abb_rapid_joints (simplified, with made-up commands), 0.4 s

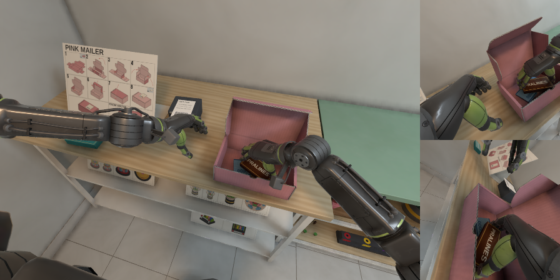R joints 45 26 -54 98 49 -64 -12, 502 -25 38, 17 -3 -99, 45 89 5, 96, tips 16 -15 122, 20 107 124, 4 105 125, -13 104 122, -28 98 106. L joints 106 66 -125 127 27 -32 93, 465 169 144, 18 -36 -92, -95 19 -26, 73, tips 15 -3 124, 21 -91 125, 4 -91 125, -13 -91 121, -28 -92 108. Torso joints 427. Base. Head 16 47. Camera 97 22 576, 66 19 -73, 27 -96 0
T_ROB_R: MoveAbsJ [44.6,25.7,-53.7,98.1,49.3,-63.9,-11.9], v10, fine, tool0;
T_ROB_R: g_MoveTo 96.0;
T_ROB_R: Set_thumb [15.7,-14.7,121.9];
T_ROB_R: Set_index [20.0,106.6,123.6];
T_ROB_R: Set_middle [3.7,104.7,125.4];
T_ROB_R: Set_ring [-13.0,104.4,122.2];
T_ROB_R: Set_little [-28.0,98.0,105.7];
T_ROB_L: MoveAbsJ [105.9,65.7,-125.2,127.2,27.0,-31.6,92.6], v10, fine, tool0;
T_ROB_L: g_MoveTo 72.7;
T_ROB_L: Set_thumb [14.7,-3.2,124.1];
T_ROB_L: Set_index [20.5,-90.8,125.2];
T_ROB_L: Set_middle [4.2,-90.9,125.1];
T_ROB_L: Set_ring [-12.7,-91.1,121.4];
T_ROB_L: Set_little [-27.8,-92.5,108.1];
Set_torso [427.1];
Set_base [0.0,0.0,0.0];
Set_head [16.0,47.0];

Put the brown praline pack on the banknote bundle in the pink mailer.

T_ROB_R: MoveAbsJ [44.9,25.4,-54.2,97.8,48.9,-64.9,-11.6], v10, fine, tool0;
T_ROB_R: g_MoveTo 92.3;
T_ROB_R: Set_thumb [16.1,-13.5,122.3];
T_ROB_R: Set_index [20.1,106.6,124.1];
T_ROB_R: Set_middle [3.8,104.6,125.4];
T_ROB_R: Set_ring [-12.9,104.8,121.7];
T_ROB_R: Set_little [-28.0,98.0,106.0];
T_ROB_L: MoveAbsJ [106.0,65.6,-125.2,127.2,27.1,-31.5,92.6], v10, fine, tool0;
T_ROB_L: g_MoveTo 72.6;
T_ROB_L: Set_thumb [14.8,-3.2,124.1];
T_ROB_L: Set_index [20.6,-90.6,125.3];
T_ROB_L: Set_middle [4.2,-91.0,125.1];
T_ROB_L: Set_ring [-12.6,-91.3,121.4];
T_ROB_L: Set_little [-27.9,-93.2,108.1];
Set_base [-0.2,0.0,0.0];
Set_head [15.9,47.0];
